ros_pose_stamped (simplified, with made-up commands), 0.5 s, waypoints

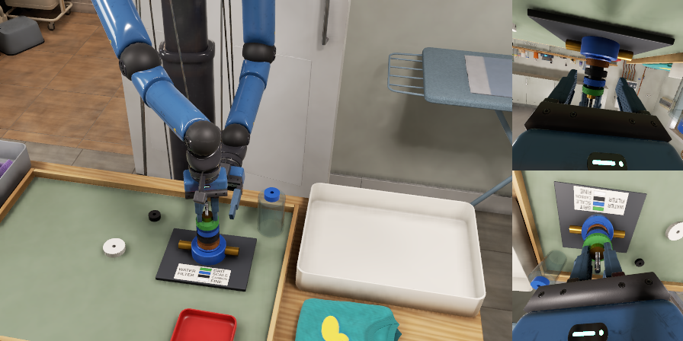R 588 105 156, 0 0 -100, 13 -99 0, 25. L 520 122 104, 92 -20 -34, 21 98 0, 72. Base. Camera 1611 207 1134, -77 1 -64, 0 100 1
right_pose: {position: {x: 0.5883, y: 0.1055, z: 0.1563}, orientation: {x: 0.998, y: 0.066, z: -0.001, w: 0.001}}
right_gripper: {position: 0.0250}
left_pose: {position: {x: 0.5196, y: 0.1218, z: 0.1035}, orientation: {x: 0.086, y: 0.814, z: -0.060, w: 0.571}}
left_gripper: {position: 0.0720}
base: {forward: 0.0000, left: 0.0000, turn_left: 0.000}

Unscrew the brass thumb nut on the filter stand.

right_pose: {position: {x: 0.5885, y: 0.1056, z: 0.1569}, orientation: {x: 0.996, y: 0.085, z: -0.001, w: 0.001}}
right_gripper: {position: 0.0370}
left_pose: {position: {x: 0.5196, y: 0.1219, z: 0.1035}, orientation: {x: 0.086, y: 0.814, z: -0.060, w: 0.571}}
base: {forward: 0.0001, left: -0.0001, turn_left: 0.000}
